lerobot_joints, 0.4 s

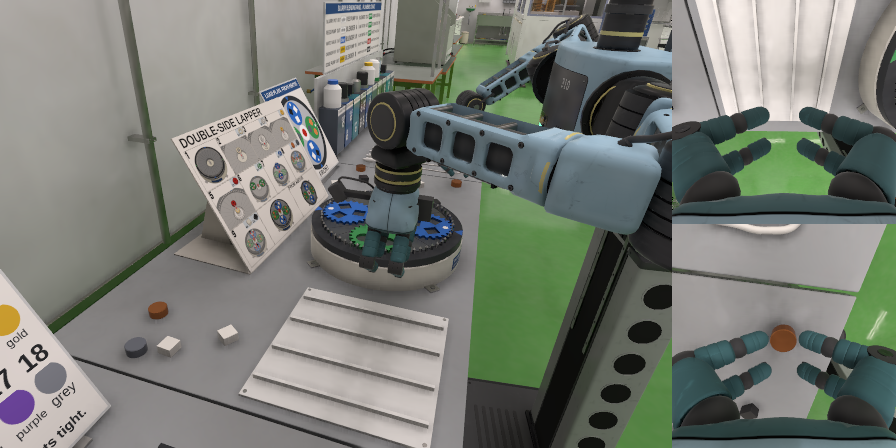R joints 60 122 -97 134 -103 55 17, 211 -445 24, 0 0 -100, -100 1 0, 26, tips 19 -21 109, 19 21 109, -19 21 109, -19 -21 109. L joints 97 80 -96 125 -88 90 -54, 384 309 154, 1 0 -100, -13 -99 0, 25, tips 19 21 110, 19 -21 109, -19 -21 109, -19 21 109. Torso joints 682. Base. Camera 376 834 503, 14 -87 -47, -98 -17 3
{"right_j1.pos": 59.7, "right_j2.pos": 121.7, "right_j3.pos": -97.2, "right_j4.pos": 134.4, "right_j5.pos": -103.3, "right_j6.pos": 55.3, "right_j7.pos": 16.6, "right_grip.pos": 23, "right_thumb_x.pos": 18.6, "right_thumb_y.pos": -21.1, "right_thumb_z.pos": 109.4, "right_index_x.pos": 18.6, "right_index_y.pos": 20.8, "right_index_z.pos": 109.4, "right_middle_x.pos": -18.6, "right_middle_y.pos": 20.8, "right_middle_z.pos": 109.0, "right_ring_x.pos": -18.6, "right_ring_y.pos": -20.8, "right_ring_z.pos": 109.2, "left_j1.pos": 97.2, "left_j2.pos": 80.4, "left_j3.pos": -95.6, "left_j4.pos": 124.5, "left_j5.pos": -88.3, "left_j6.pos": 90.1, "left_j7.pos": -53.5, "left_grip.pos": 22, "left_thumb_x.pos": 18.7, "left_thumb_y.pos": 20.8, "left_thumb_z.pos": 109.6, "left_index_x.pos": 18.6, "left_index_y.pos": -20.5, "left_index_z.pos": 109.2, "left_middle_x.pos": -18.6, "left_middle_y.pos": -20.7, "left_middle_z.pos": 109.1, "left_ring_x.pos": -18.6, "left_ring_y.pos": 21.0, "left_ring_z.pos": 109.1, "t1.pos": 681.6, "forward.pos": 0.0, "left.pos": 0.0, "turn_left.pos": 0.0}

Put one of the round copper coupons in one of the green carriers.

{"right_j1.pos": 58.1, "right_j2.pos": 116.8, "right_j3.pos": -100.9, "right_j4.pos": 131.3, "right_j5.pos": -107.6, "right_j6.pos": 51.3, "right_j7.pos": 20.1, "right_grip.pos": 18, "right_thumb_x.pos": 18.6, "right_thumb_y.pos": -18.1, "right_thumb_z.pos": 107.4, "right_index_x.pos": 18.6, "right_index_y.pos": 16.8, "right_index_z.pos": 107.4, "right_middle_x.pos": -18.6, "right_middle_y.pos": 17.8, "right_middle_z.pos": 107.0, "right_ring_x.pos": -18.6, "right_ring_y.pos": -17.8, "right_ring_z.pos": 107.2, "left_j1.pos": 97.2, "left_j2.pos": 80.4, "left_j3.pos": -95.6, "left_j4.pos": 124.5, "left_j5.pos": -88.3, "left_j6.pos": 90.1, "left_j7.pos": -53.5, "left_grip.pos": 23, "left_thumb_x.pos": 18.7, "left_thumb_y.pos": 20.7, "left_thumb_z.pos": 109.7, "left_index_x.pos": 18.6, "left_index_y.pos": -20.8, "left_index_z.pos": 109.3, "left_middle_x.pos": -18.6, "left_middle_y.pos": -21.0, "left_middle_z.pos": 109.3, "left_ring_x.pos": -18.6, "left_ring_y.pos": 21.2, "left_ring_z.pos": 109.5, "t1.pos": 681.6, "forward.pos": -0.1, "left.pos": -0.1, "turn_left.pos": 0.0}
